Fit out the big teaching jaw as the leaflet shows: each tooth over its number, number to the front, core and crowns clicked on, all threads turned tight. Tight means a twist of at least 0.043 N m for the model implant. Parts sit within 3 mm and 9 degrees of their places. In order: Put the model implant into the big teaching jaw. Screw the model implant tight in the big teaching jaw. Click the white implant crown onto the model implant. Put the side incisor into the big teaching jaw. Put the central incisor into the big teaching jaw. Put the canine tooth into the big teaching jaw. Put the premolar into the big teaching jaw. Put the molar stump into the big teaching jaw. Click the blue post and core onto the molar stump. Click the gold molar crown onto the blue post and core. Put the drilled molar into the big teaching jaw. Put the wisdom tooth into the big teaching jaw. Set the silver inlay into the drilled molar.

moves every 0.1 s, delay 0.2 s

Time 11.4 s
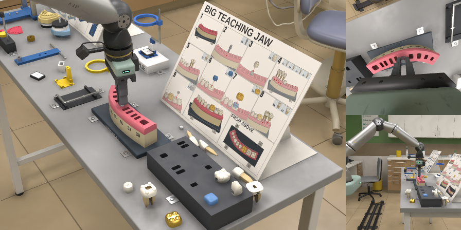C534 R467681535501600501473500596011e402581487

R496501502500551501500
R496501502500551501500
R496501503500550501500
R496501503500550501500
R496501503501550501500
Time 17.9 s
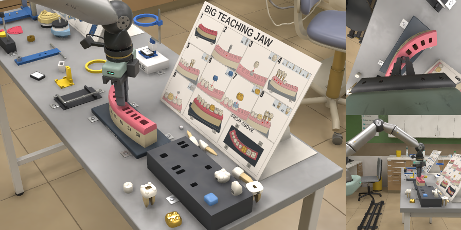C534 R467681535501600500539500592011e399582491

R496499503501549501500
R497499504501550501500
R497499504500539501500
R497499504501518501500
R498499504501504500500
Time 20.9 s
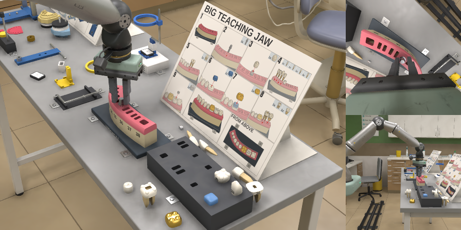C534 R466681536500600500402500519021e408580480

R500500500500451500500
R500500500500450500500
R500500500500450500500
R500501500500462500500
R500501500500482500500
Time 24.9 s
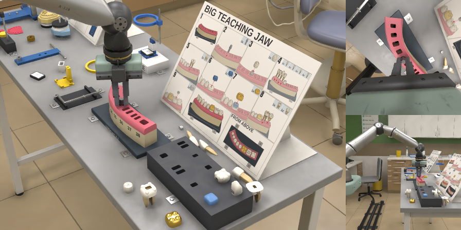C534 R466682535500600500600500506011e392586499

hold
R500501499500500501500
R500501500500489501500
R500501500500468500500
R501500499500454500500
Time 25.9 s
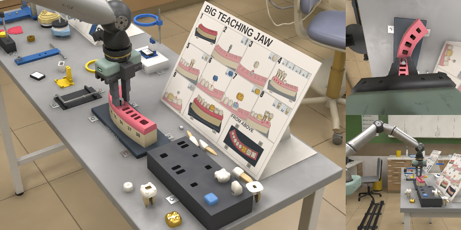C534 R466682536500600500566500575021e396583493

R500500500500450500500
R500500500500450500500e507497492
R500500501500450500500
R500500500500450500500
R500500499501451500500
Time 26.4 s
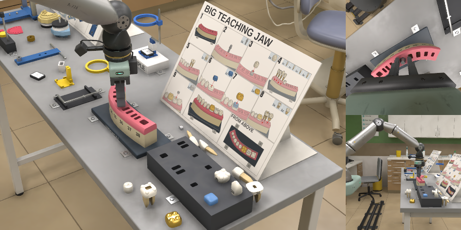C534 R466682535500600500476500597021e402581488

R500500500501451500500
R500500500500450500500
R500500500500450500500
R500500500500450500500
R500500500500450500500
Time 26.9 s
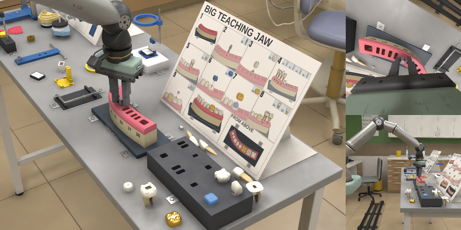C534 R466682536500600500407499537021e407580482

R500500500500450500500
R500500500500451500500
R500500500501451500500
R500500500501450500500
R500500500500462500500
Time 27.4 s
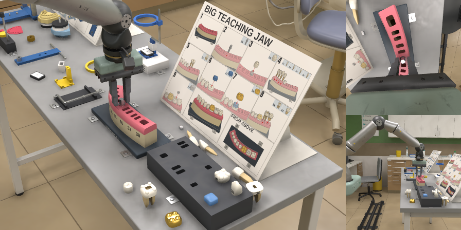C534 R466682535500600500416500446021e413580476

R500501500500482500500
R500501500
hold
hold
R500500501500500500479
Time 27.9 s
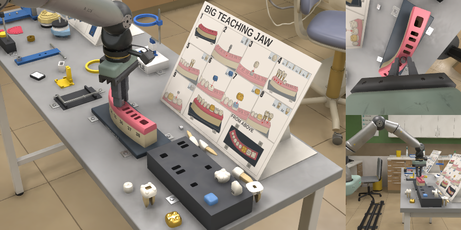C534 R466682535499600500456500410021e417581472

hold
hold
hold
R500500500500512500500
R500500500500532500500e490498509
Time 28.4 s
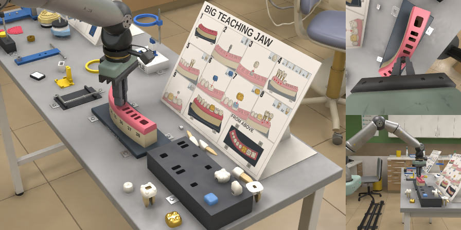C534 R466682535499600500456500410011e417581473

R500500500500545500500
R500500500500549500500
R499500500500550500500
R499500500499550500500
R499500499499550500500
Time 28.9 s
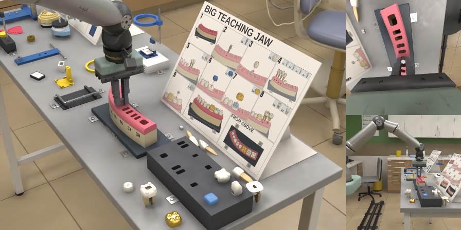C534 R466682536500600501409500460011e412580477

R498500499500550501500
R498500499499550501500
R497500499499549501500
R497500500499549501500
R497500500499550501500
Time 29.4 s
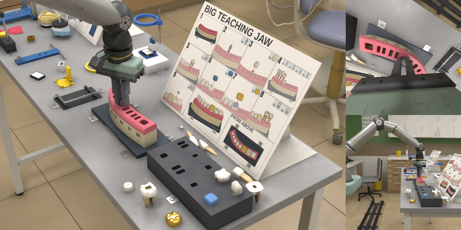C534 R467682536500600501414500551011e407580482

R497500500500550501500
R496500500500550501500
R496500501500550501500
R496500501500549501500
R496500501500549501500e488505514
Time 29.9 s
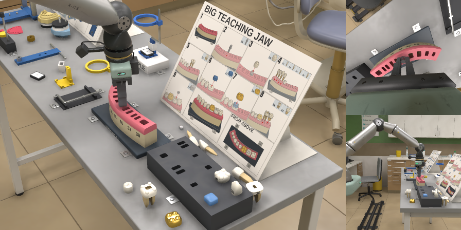C534 R467682535501600500492500600011e402581488

R496500502500550501500
R496499502500550501500
R496499503501549501500
R497499503501549501500
R497499503501550501500
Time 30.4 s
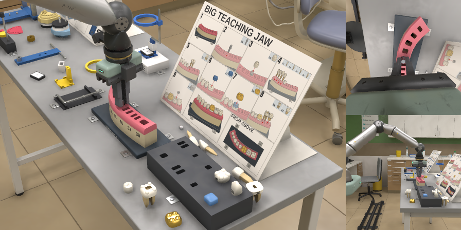C534 R467682535500600500570500571011e396584494

R497499503501539501500
R498499504501518501500
R498499504
hold
hold
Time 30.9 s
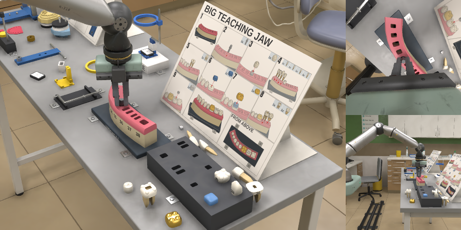C534 R466682535500600500600500506011e392587499

R498499504501499500510
hold
hold
hold
R500500499500490501500
R500500499500471500500
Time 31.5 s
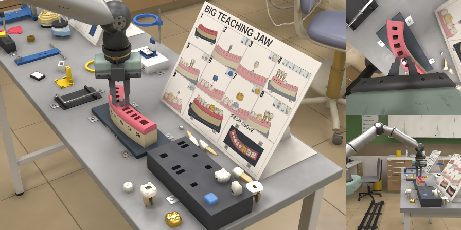C534 R466682536500600500600500506021e392586499

R500500499500458500500
R500500500500454500500
R500500501500454500500
R500500500500455500500
R500500500500455500500
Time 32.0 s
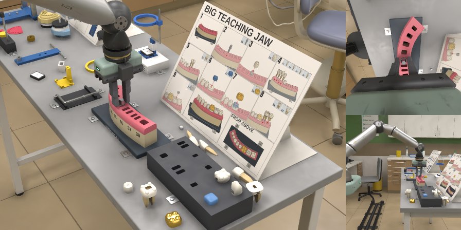C534 R466682536500600500576500565021e395584495

R500500500501454500500e507497492
R500500500500454500500
R500500500500454500500
R500500500500455500500
R500500500500455500500
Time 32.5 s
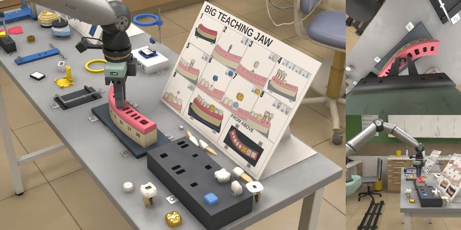C534 R466682536500600500499500600021e399582490

R500500500500465500500
R500501500500483500500
hold
hold
R500500500500501500479
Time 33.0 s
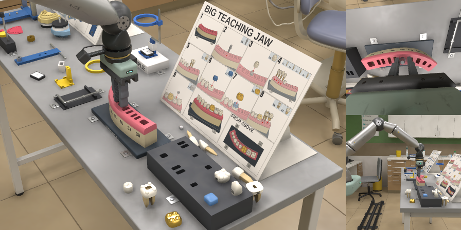C534 R466682536500600500444500583021e403581486

R500500500
hold
R499500502
R499500502501503501500
R499500502501522501500
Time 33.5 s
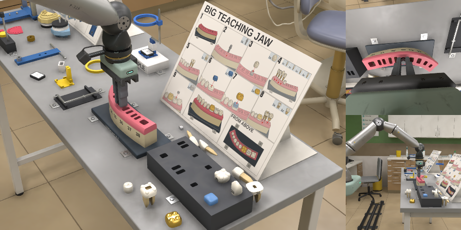C534 R466682535500600500445500583011e403581486

R499500502500542500500
R499500502500550500500
R499500502500551500500
R499500502500552500500
R499500501500552500500
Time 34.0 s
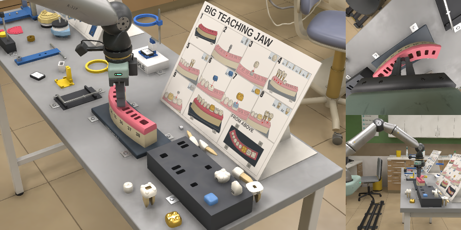C534 R466682535500600500503500600011e401582489

R499500501500552500500
R499500501500552500500
R499500501500552500500
R499500501500552500500e488508514
R498500501500552500500
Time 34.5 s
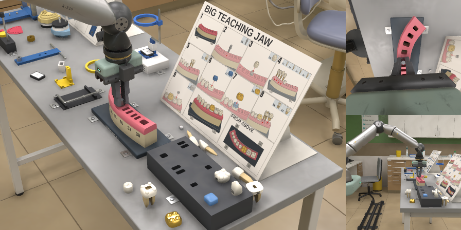C534 R466682535500600500585500553011e396584495

R498500501500548500500
R498499500500530501500
R498499500500512501500
hold
hold
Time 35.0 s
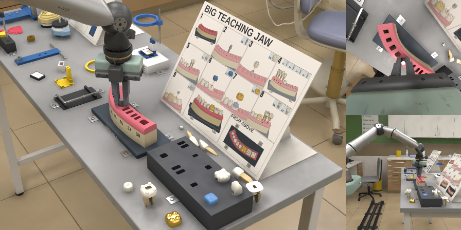C534 R466682536500600501598500482012e391588500

R498499500500501501510
hold
hold
hold
hold
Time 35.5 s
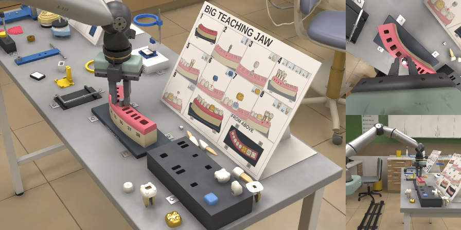C534 R466682536499600501598501481022e391588500

R500494499
R500488498
R500481493501500499500
R501481486503500499512
R503493471507501498500
R505507458510502498500
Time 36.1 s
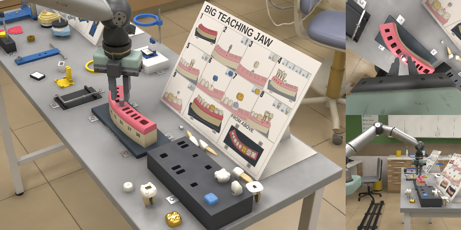C534 R466677534500600501598500480022e390585498

R505513452511502497500
R505514452511501497500
R505514452511501497500
R505513451511501497500e516486468
R505512451511502497500
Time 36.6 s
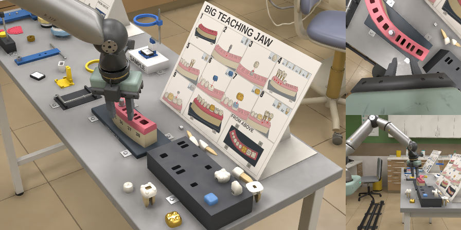C534 R469680513504598519598500478034e393573484

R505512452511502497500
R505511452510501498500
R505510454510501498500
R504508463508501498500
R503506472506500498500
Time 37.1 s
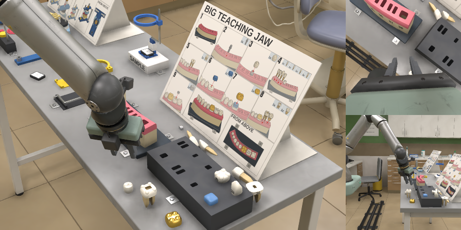C534 R472687486510592538597500475034e403567465

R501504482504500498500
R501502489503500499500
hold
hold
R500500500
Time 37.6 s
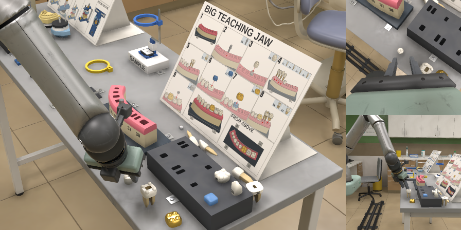C534 R474689472513587548597500474034e410568456

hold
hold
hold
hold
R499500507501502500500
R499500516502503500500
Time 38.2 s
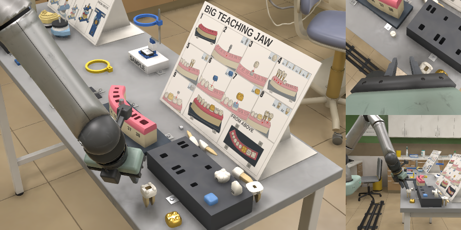C534 R474689472513587548597500474034e411568456

R498501529504505498500
R497501538507506497500
R497500539507506498500e495500510
R498499533505506498500
R498500523504504499500
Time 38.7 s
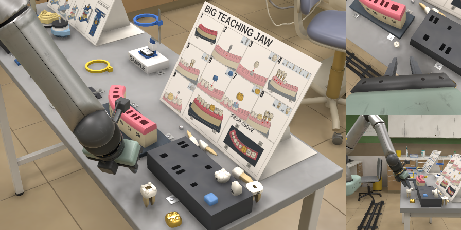C534 R473690484518583553595500467034e409568458

R499500512502502499500
R500500505
hold
R500500500501500500500
hold
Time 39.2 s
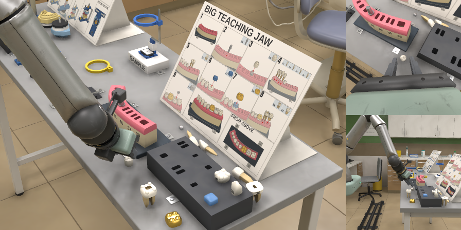C534 R472690494524579556592500461034e407568461

R500500500
hold
hold
R501505502
R502511505500501500500
R503516507
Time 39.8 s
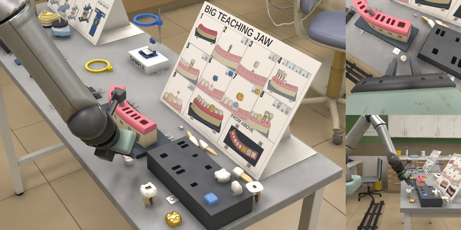C534 R472690494524579557592500461034e408568461

R503518508
R502515506
R501510504
hold
hold
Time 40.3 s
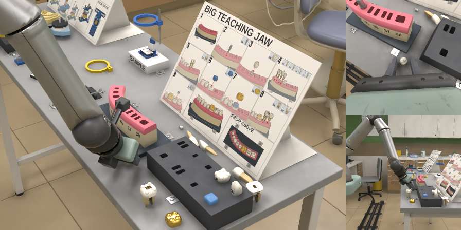C534 R473698498524579556592500461034e413573465

R500500500
R500500500500500500475
hold
hold
hold
hold
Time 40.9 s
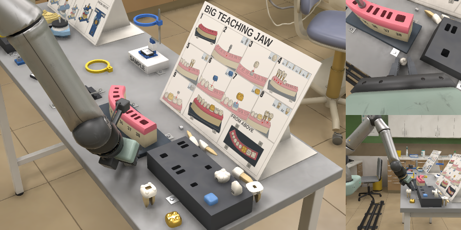C534 R473699498524579557592500460020e413574465

hold
R500494500
R500487500
R500478502
R499472507500498500500
R497469519500493500500
R495469531500489500500
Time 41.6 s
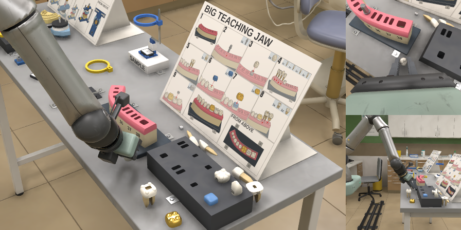C534 R473693499524579557592500460020e410571463

R494472541499485500500
R493476546500484500500
R492481548500483500500
R492486547500483500500e499508519
R494494540500486500500
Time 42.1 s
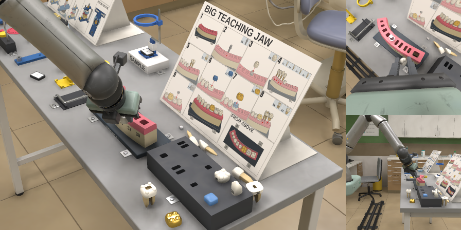C534 R470677516511579560598500481020e402566464

R496500530500490500500
R497502519501493500500
R498502511501496500500
hold
R500500501
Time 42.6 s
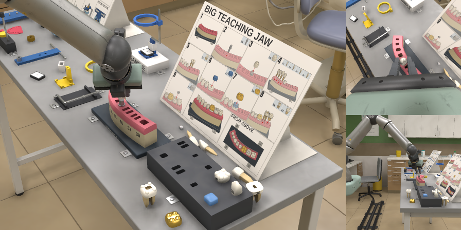C534 R466674535497579561600500505020e403571472

hold
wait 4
R500504500499501500500
R500508500
R500510500499501500500
R500510500
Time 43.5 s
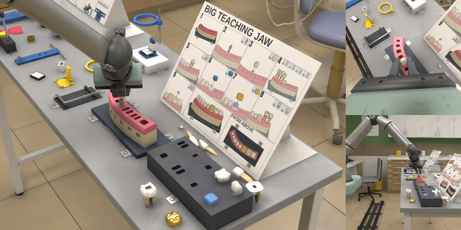C534 R466675536497579561600500506020e404572473

R500510500
R500509500
R500507500
R500507500
R500507500
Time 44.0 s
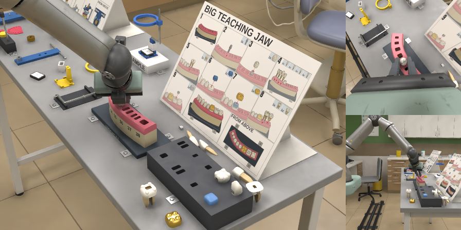C534 R466680536497580560600500505020e405574475

hold
hold
R500504500
R500502500
R500500500
R500498500
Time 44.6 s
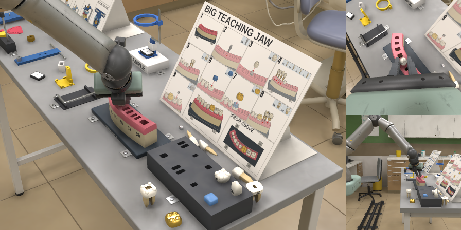C534 R466680536497579561600500505020e406574474

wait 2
R500499500
hold
R500500500
R500500500500500500510
hold
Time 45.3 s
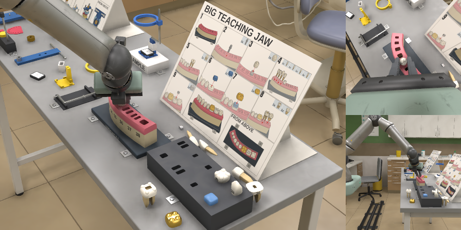C534 R466680536497580560600500505020e406574474

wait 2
R500499499
R500494497
R501489494
R507484490500499499500
R516484486499498498492
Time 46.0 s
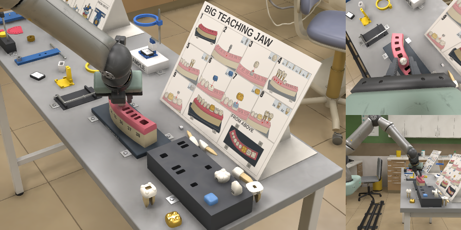C534 R466679536497580560600500505030e405573474

R530498484498495496500
R542513485497493495500
R548521486497492495500
R549520485497492494500
R548520484497492493500
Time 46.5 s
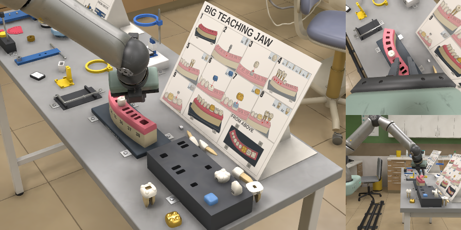C534 R479677529497582558599495512022e410576473

R546519486497493494500
R538515489498494495500
R529512491498496496500e517524501
R518508494499498497500
R510505497500498498500
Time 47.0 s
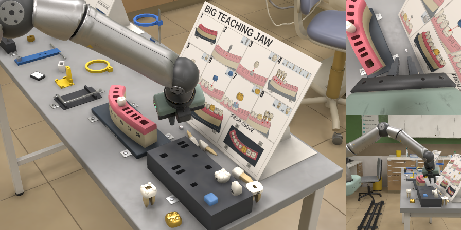C534 R504687522498585553595486526022e428594473

R505501498500499499500
R502500500
hold
hold
hold
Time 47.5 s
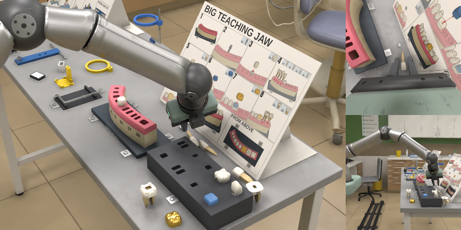C534 R510689520499586552594483529022e431599473

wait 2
R500505502500500499500
R499511504501500498500
R499517506
R500520507500500499500
R501516506500500499500
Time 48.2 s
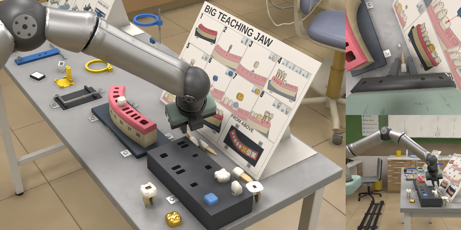C534 R509692521500585553594482529022e431599474

R500509504
R500504501
hold
hold
R500500500500500500478
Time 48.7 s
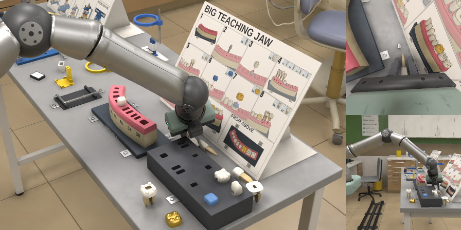C534 R510698524501585553594481529022e433603475

hold
hold
hold
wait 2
R500495500
R500489500
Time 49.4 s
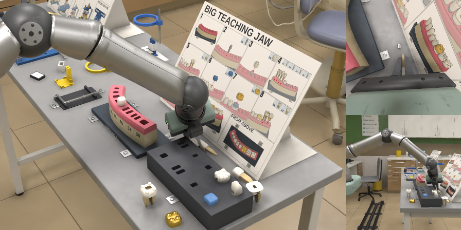C534 R510698524501585553594481529007e433603475

R499481501
R496478505499500501500
R488487518496500504500
R481500530493499506500
R478507536492499507500
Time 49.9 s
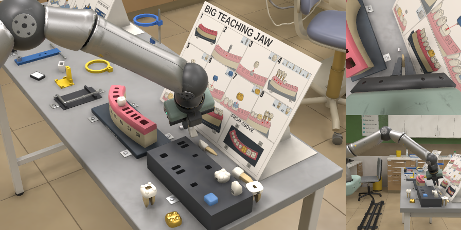C534 R508690525500586552594482529007e430599475

R478507534492499507500
R482506528494500505500
R486505522496500504500
R491503513497500503500
R496501508
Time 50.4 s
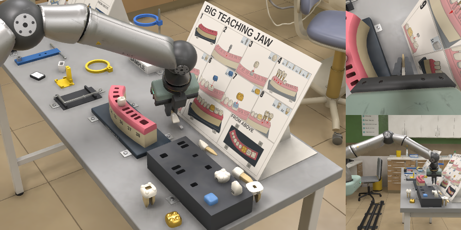C534 R497693542490591540595497532007e426605487

R498500503
hold
hold
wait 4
R500506500499499501500
R500512501
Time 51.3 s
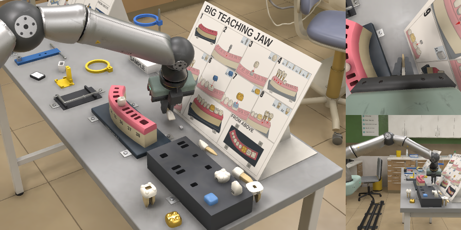C534 R495694545488592538595499532007e425607489

R500514501
R500510500
hold
hold
hold
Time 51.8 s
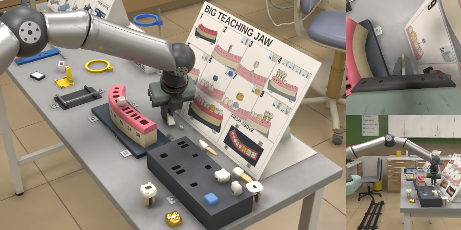C534 R495699545487592537595501533007e426611490

R500501500499500500511
hold
hold
hold
R500498500
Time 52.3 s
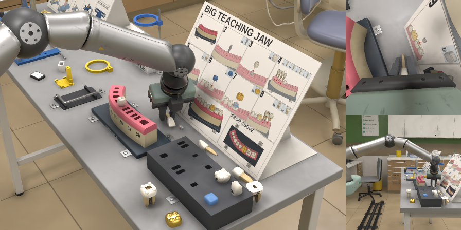C534 R495699545487592536595501533018e426611490

R501494499e498498501
R501488496e497494500
R502480493499500499500e496488498
R503477490496500499513e495489499
R504484487491500497500
